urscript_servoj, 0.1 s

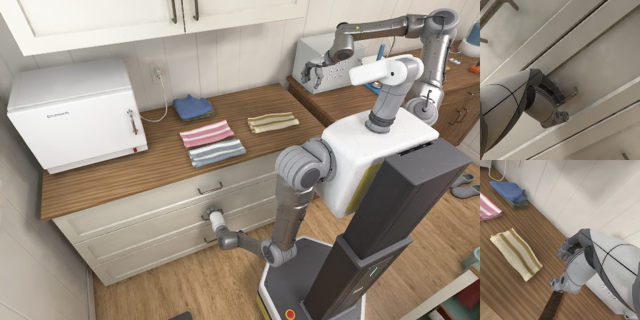R joints 115 73 -106 112 -96 51 -124, 583 -180 698, 0 0 -100, 98 21 0, 49, tips 13 18 134, 25 83 135, 7 83 135, -11 84 131. L joints -11 5 5 57 -18 28 19, 456 369 83, 59 0 -81, -81 0 -59, 22, tips 15 -31 134, 25 -70 136, 7 -69 135, -11 -71 131. Torso joints 679. Base. Camera -358 633 1375, 63 -31 -71, -42 -91 3
servoj([2.0143, 1.2753, -1.8416, 1.9619, -1.6722, 0.8854, -2.1666]) # right
rq_move(136) # right
set_thumb([0.013, 0.018, 0.134]) # right
set_index([0.025, 0.083, 0.135]) # right
set_middle([0.007, 0.083, 0.135]) # right
set_ring([-0.011, 0.084, 0.131]) # right
servoj([-0.1896, 0.0796, 0.0850, 0.9925, -0.3136, 0.4879, 0.3398]) # left
rq_move(200) # left
set_thumb([0.015, -0.031, 0.134]) # left
set_index([0.025, -0.070, 0.136]) # left
set_middle([0.007, -0.069, 0.135]) # left
set_ring([-0.011, -0.071, 0.131]) # left
set_torso([0.679])
set_base([0.000, 0.000, 0.0000])

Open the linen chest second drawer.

set_index([0.024, 0.083, 0.136]) # right
servoj([-0.1876, 0.0800, 0.0845, 0.9911, -0.3138, 0.4852, 0.3406]) # left
rq_move(210) # left
set_thumb([0.016, -0.035, 0.134]) # left
set_index([0.025, -0.066, 0.136]) # left
set_middle([0.007, -0.067, 0.136]) # left
set_ring([-0.011, -0.068, 0.131]) # left
